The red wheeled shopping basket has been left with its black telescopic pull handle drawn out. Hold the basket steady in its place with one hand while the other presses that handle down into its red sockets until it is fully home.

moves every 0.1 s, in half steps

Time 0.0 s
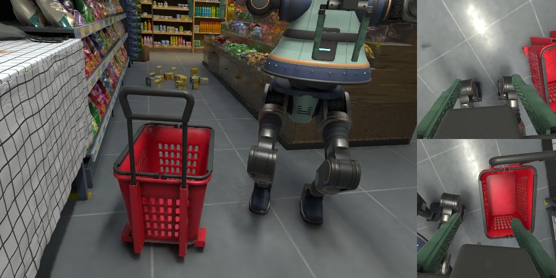C524 R499504475500600501403500522080e483455543 L579522428500600501403500523080e649472430

hold
R500504500 L500504500
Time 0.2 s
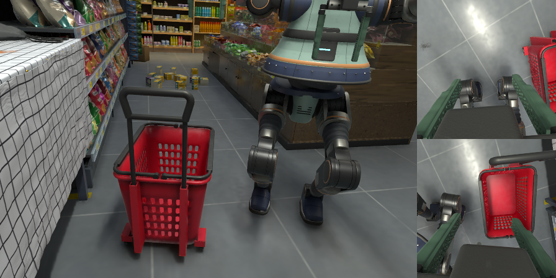C524 R499504475500600501403500522080e483455543 L579522428500600501403500523080e649472430

R500516500e500516500 L500516500e500516500
R500532500e500534500 L500534500e500534500
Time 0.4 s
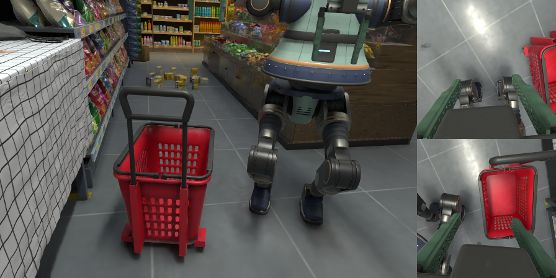C524 R499506475500600501403500522080e482456543 L579525428500600501403500523080e649473429

R500546500e500544500 L500546500e500546500
R500554500e498548500 L500554500e500548498
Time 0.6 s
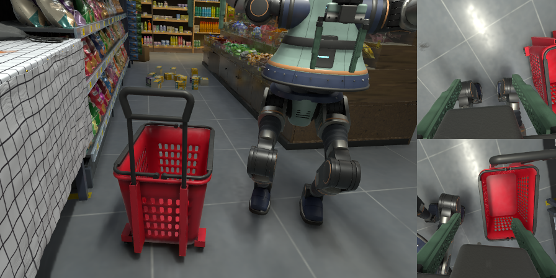C524 R499512475500600501403500522080e482461543 L579530428500600501403500523080e649478429

R500550500e498546500 L500550500e500546500
R500544500e500544500 L500542500e500542500
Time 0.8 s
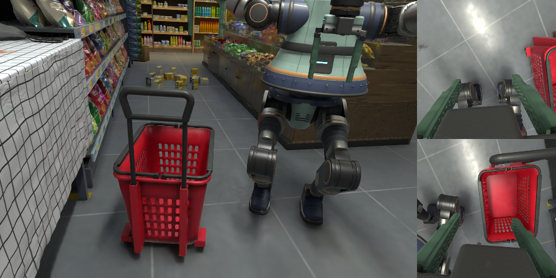C524 R499517475500600501403500522080e482466543 L579535428500600501403500523080e649484429

R500542500e500544500 L500540500e500542500
R500542500e500544500 L500544500e500544500
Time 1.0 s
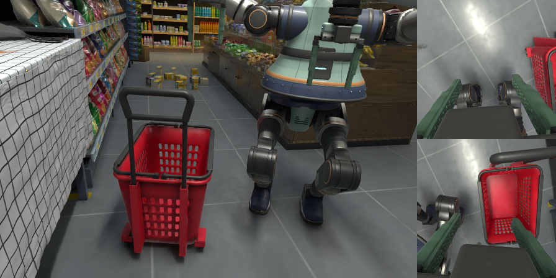C524 R499522475500600501403500522080e482471543 L579540428500600501403500523080e649488429

R500540500e500540500 L500540500e500542500
R500534500e502536500 L500532500e500536500
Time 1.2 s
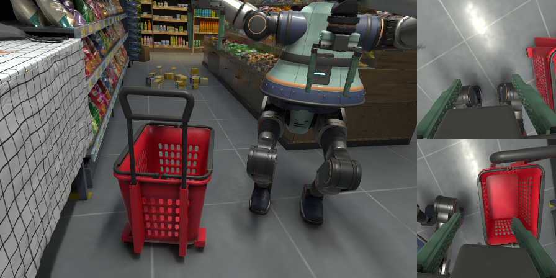C524 R499526475500600501403500522080e482476543 L579544428500600501403500523080e649493429

R500520500e504526500 L500520500e498526502
hold
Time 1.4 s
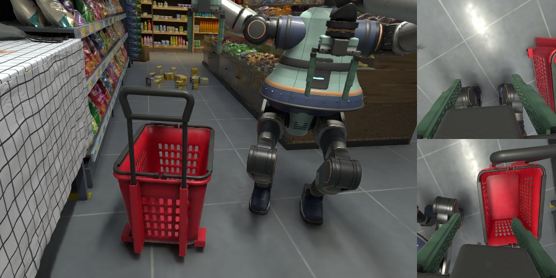C524 R499528475500600501403500522080e482479543 L579546428500600501403500523080e649496430

hold
hold
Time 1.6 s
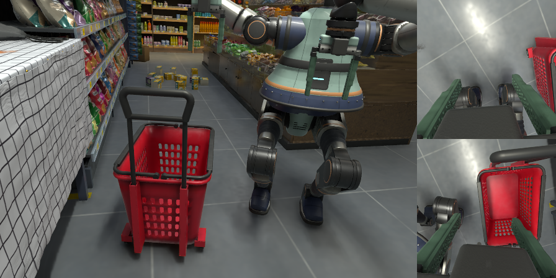C524 R499527475500600501403500522080e483479543 L579546428500600501403500523080e649496430

hold
R500502500
R498502498
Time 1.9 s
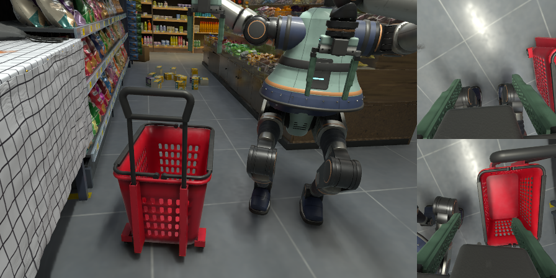C524 R499527475500600501403500522080e483479543 L579546428500600501403500523080e649496430

R496500492496504498500
R491500480492512494500e488522497
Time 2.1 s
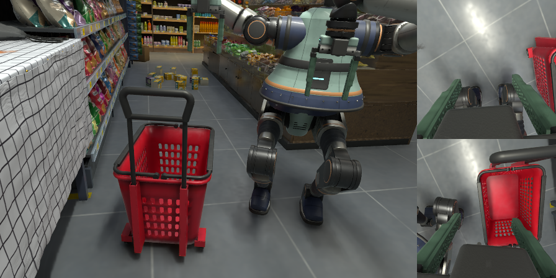C524 R499528474501600501403500523080e482479543 L579546428500600501403500523080e649496430

R482502467486522491500e478542491
R474504457481532487500e473556489
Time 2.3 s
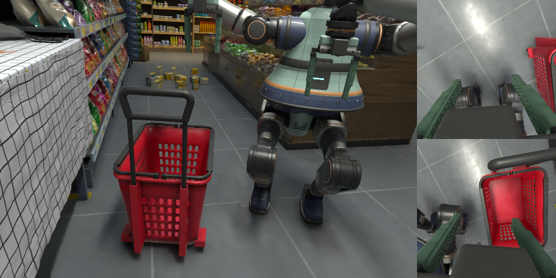C524 R497528471504600495405505531080e480484542 L579546428500600501403500523080e649496430

R466504450479542483500e471570489
R456510448479550477500e473582489
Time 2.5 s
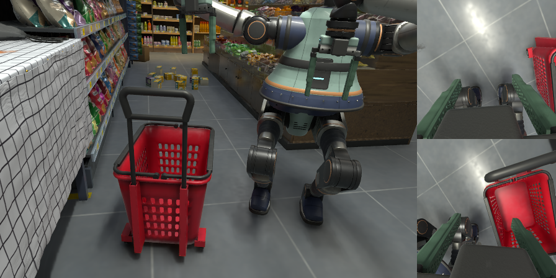C524 R494528465509599486412514544080e477491540 L579546428500600501403500523080e649496430

R446516450479556471500e478590493
R436524457480564467500e484596499
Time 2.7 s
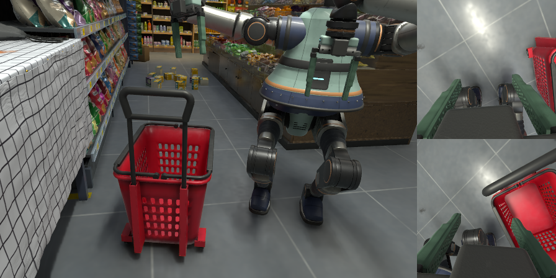C524 R488530460516596476425527560080e475500540 L579546428500600501403500523080e649496430

R430532467484566465500e492598498 Le500500500
R429540477488566464500e498598500
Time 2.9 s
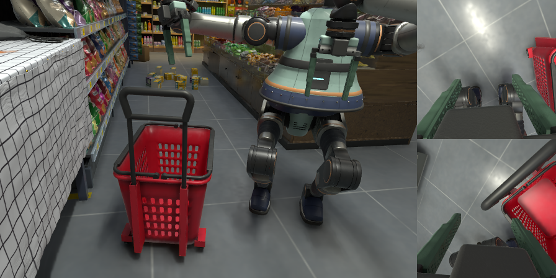C524 R481533456521592466446540574080e474511540 L579546428500600501403500523080e649496430

R429548489492562464500e504588502
R440550499497556468500e510578508
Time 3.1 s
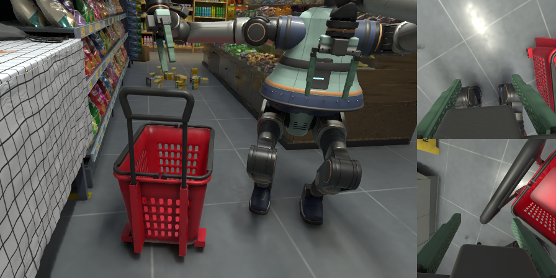C524 R473538455524587458472548583080e474521540 L579546428500600501403500523080e649496430

R450546504499546474500
R464536506501534480500
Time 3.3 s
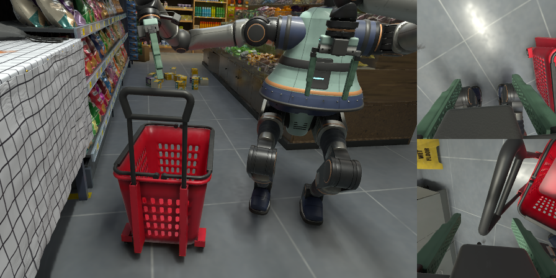C524 R467543455525584453492550586080e475528541 L579546428500600501403500523080e649496430

R476524505501520488500
R490510502500508496500
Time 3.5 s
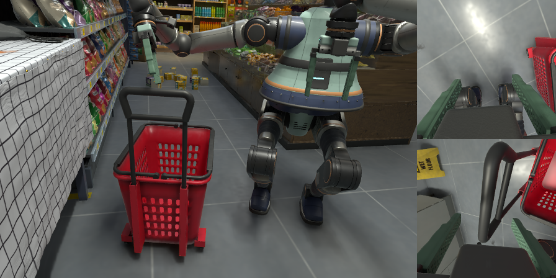C524 R464546456526583451503550587080e476531541 L579546428500600501403500523080e649496430

hold
hold
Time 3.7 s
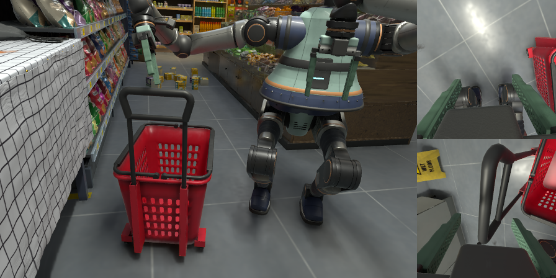C524 R464547456526583450504550586080e476532541 L579546428500600501403500523080e649496430

R500500500502500500478 L492510506500500504500
L481524513502498508500
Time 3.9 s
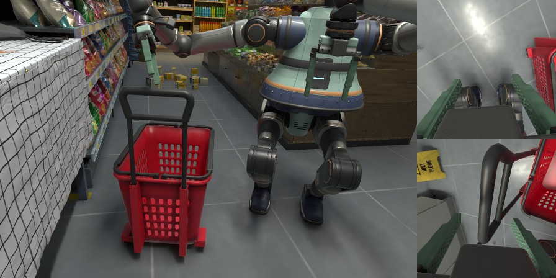C524 R464547456526583451504550587076e476531541 L578547428499600501403499523080e649496429

L467546520503496514500
R502500500 L455562528505496518500
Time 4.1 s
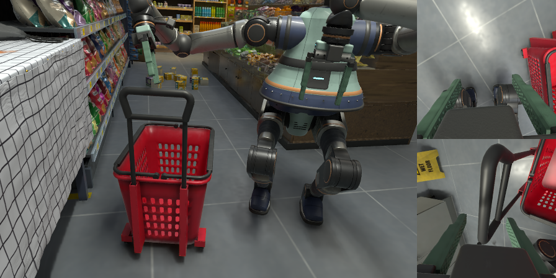C524 R464547456526583451504550587058e476531541 L575551430494600502403494522080e649499429

L448572534505496522500
L444576537505496526500
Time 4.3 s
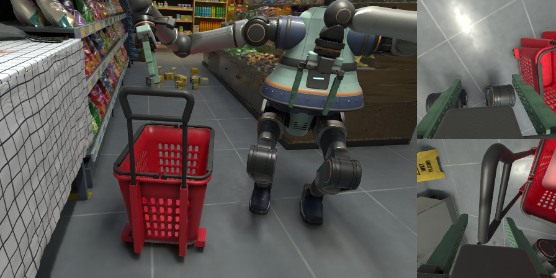C524 R464547456526583451504550587058e476531541 L569559434487599504403486520080e648505428

L442582539507496526500
L442580537507496526500
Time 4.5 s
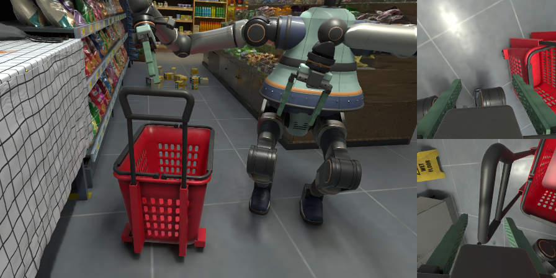C524 R464547456526583451504550587058e476531541 L563568438477597506404477518080e648511428

L442578537505496526500
L444576537505496526500
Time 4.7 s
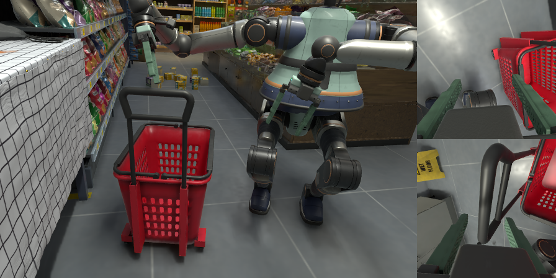C524 R464547456526583451504550587058e476531541 L557576442468595508407468516080e647518428

L444580537507496526500
L444578535507494524478
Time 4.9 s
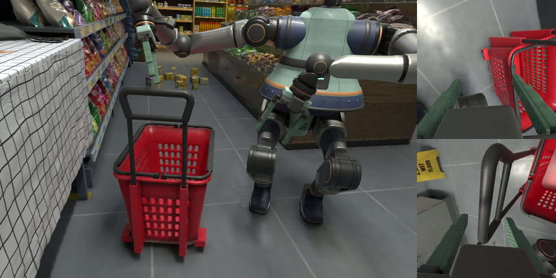C524 R464547456526583451504550587058e476531541 L550585446459591510410458514080e645525429

L444578535505494524500
L444576537505496526500
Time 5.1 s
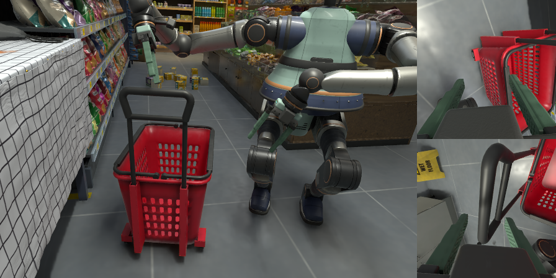C524 R464547456526583451504550587058e476531541 L544593450451587511414450510066e643533432

L446576535505496526500
L446578537505494526500
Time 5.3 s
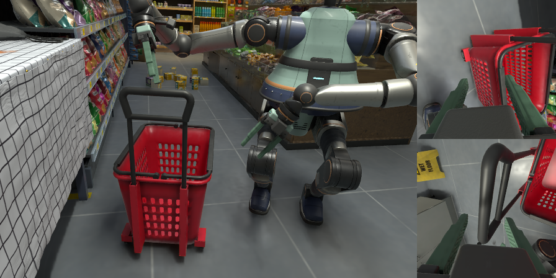C524 R464547456526583451504550587058e476531541 L538601454443582512419442508058e642541435

L446578537505494526500
L446576535507496524500
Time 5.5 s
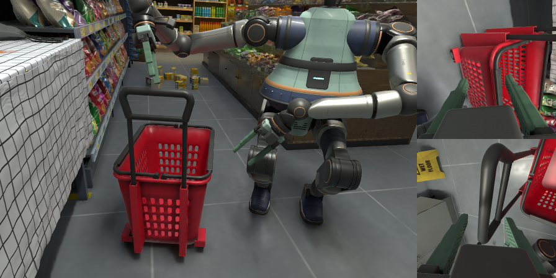C524 R464547456526583451504550587058e476531541 L532610458435575512425435505058e640549439

L449574532505496522500
L453568530505496522500
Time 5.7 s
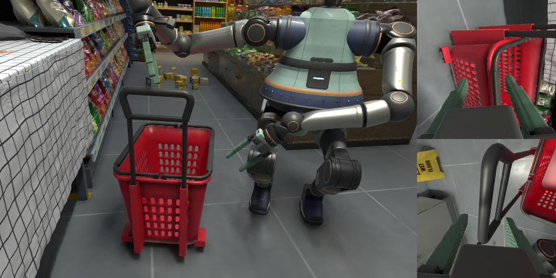C524 R464547456526583451504550587058e476531541 L526618462429570513430429502058e637555445

L465550524503496518500
L479532513502496510500
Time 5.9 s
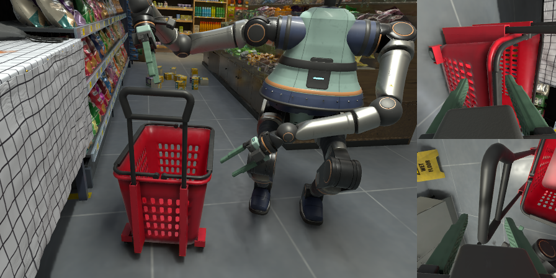C524 R464547456526583451504550587058e476531541 L522623465424564513435424500058e634560450

L488516507502498504500
L496506500500500502500
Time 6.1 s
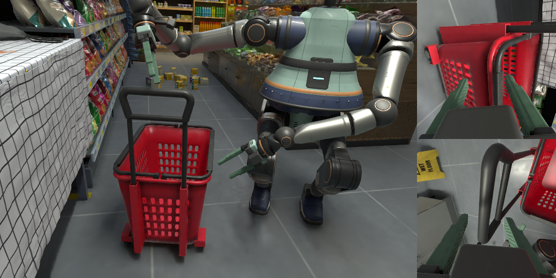C524 R464547456526583451504550587058e476531541 L521625466423563513437423499058e633561452

hold
hold
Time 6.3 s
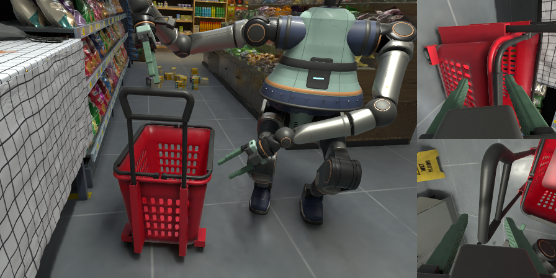C524 R464547456526583451504550587058e476531541 L521625466423562513437422499058e633561452

R502508494
R505518486
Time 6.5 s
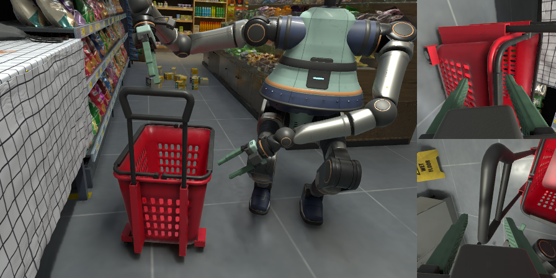C524 R464547455526583451504550587058e476531541 L521625466423562513437422499058e633561452

R511530477
R513538473
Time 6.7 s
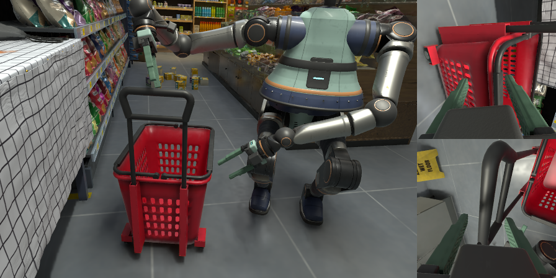C524 R466550453526583451504550587058e476531541 L521625466423562513437422499058e633561452

R513542471
R513538475
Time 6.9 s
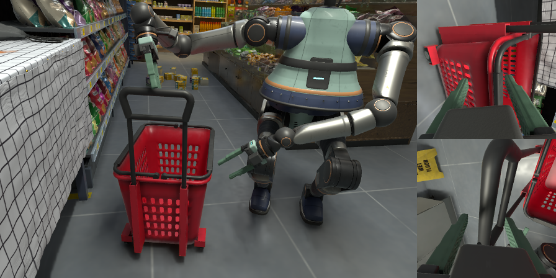C524 R467554451526583451504549587058e476531540 L521625466423562513437422499058e633561452

R511532479
R507524486
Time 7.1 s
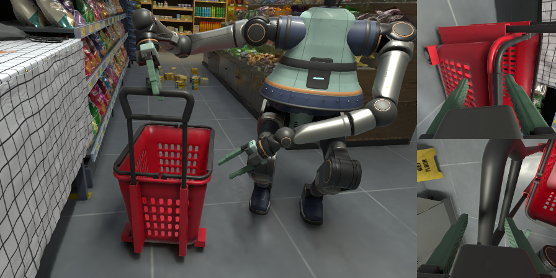C524 R468558448526583451504549587058e476532540 L521625466423562513437422499058e633561452

R502512492500500502500
hold
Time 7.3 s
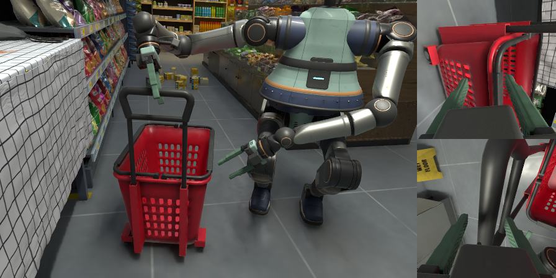C524 R469560447525584451503549587058e476531540 L521625466423562513437422499058e633561452

R500500500
R500500500500500500460
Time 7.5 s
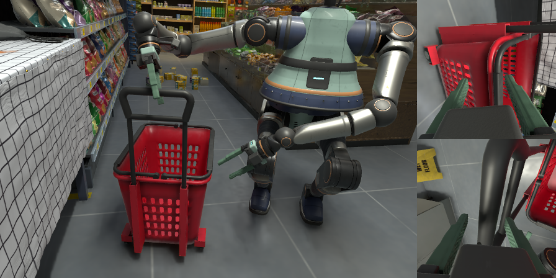C524 R469560447525584451503549587058e476531540 L521625466423562513437422499058e633561452

R500500500500500500460
R500498500500500500460
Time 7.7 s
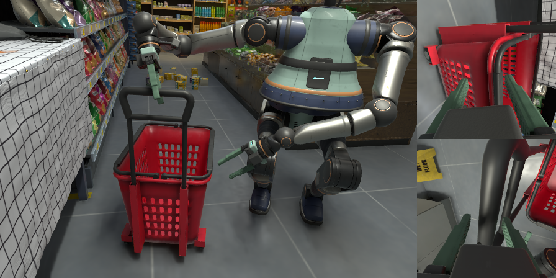C524 R469560447525584451503549587045e476531540 L521625466423562513437422499058e633561452

R500500500500500500460
R500500500500500500460
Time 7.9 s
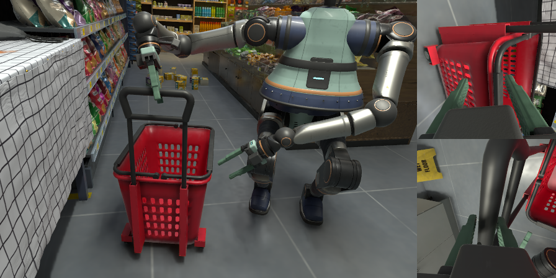C524 R469560447525584451503549587027e476531540 L521625466423562513437422499058e633561452

hold
hold
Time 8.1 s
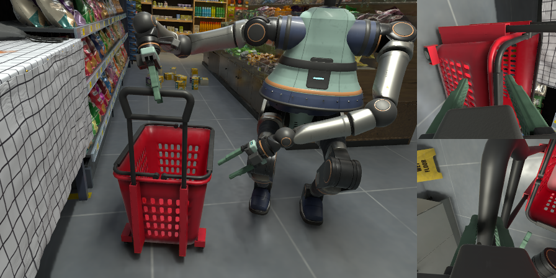C524 R469560447525584452503549587024e476531540 L521625466423562513437422499058e633561452

hold
R500498502
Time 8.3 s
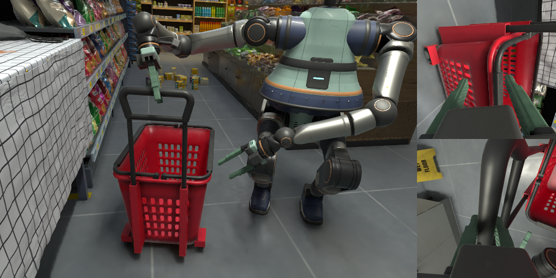C524 R469560447525584452503549587024e476531540 L521625466423562513437422499058e633561452

R502494508
R507488514500498500500 L498500500
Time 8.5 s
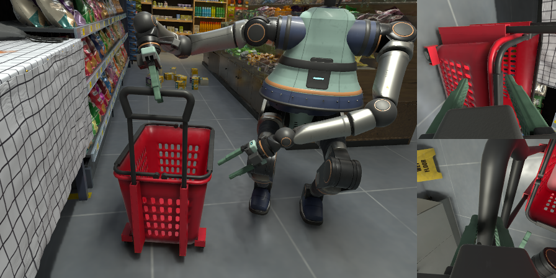C524 R469560447525584452503549587024e476532540 L521625466423562513437422499058e633561452

R521488511500494500500 L490506500
R530492503500492500500 L480512503500502500500
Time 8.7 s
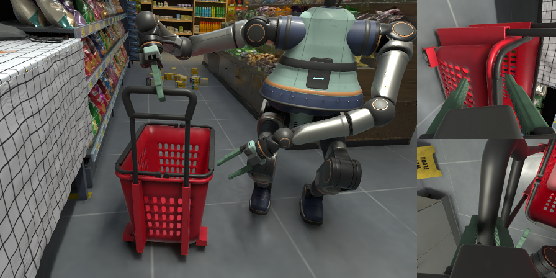C524 R472559448526584452501549587024e477533541 L519626466423562513437422499058e632561452

R524498493500494500500 L472516505
R509502486 L468518505
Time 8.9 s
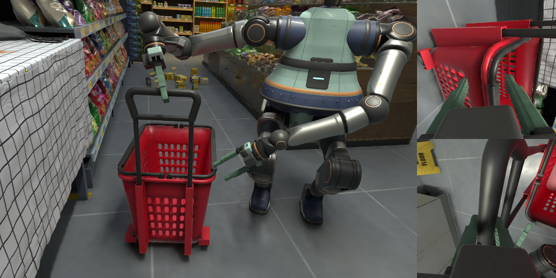C524 R474560447527584453499549587024e477533540 L516628466423562514437422500058e628560453

R501500488 L470520505
L478516503
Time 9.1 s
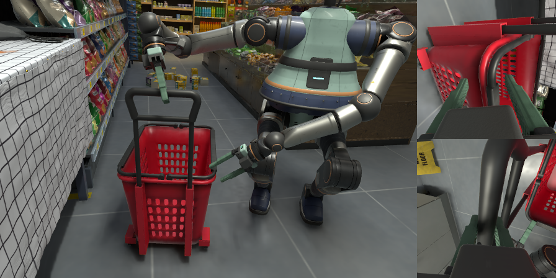C524 R474560446527584453499549587024e476532540 L513630467423562514437422500058e623559456

L488510501
hold
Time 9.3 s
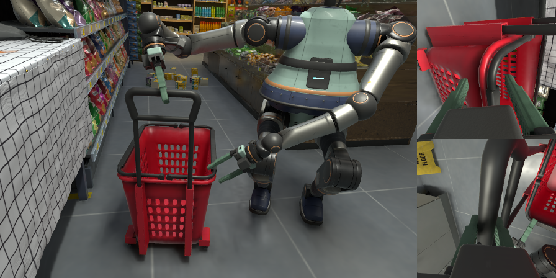C524 R474560446527584453499549587024e476532540 L512631467423562514437422500058e621559458

hold
L500500500500500500460
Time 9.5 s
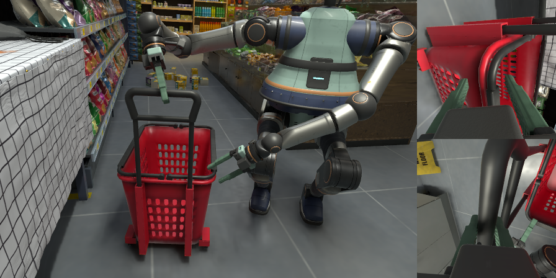C524 R474560446527584453499549587024e476532540 L512631467423562514437422500058e621559458

L500500500500500500460
L500500500500500500460
